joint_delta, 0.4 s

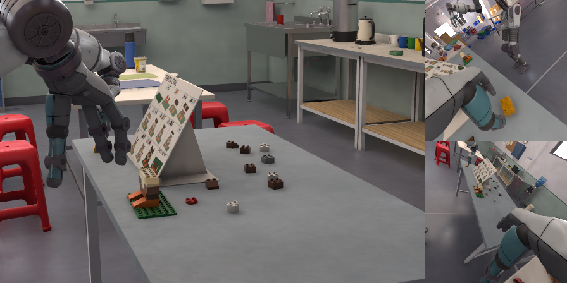R joints -16 58 61 123 -78 90 142, 385 -540 295, 1 0 -100, 66 75 0, 119, tips 21 -14 152, 30 130 154, 6 130 155. L joints 98 62 -112 32 140 -96 -142, 570 772 56, 0 0 -100, 25 97 0, 38, tips 21 -17 153, 21 -98 155, 9 -54 93. Torso joints 497. Base. Camera 295 -1567 554, 26 94 -22, 96 -27 -2

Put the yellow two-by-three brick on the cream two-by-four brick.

R500500501501500500500500t500500500i500500500m500500500 L483504506500501507491498t500498500i500502500m500500500 B500500500
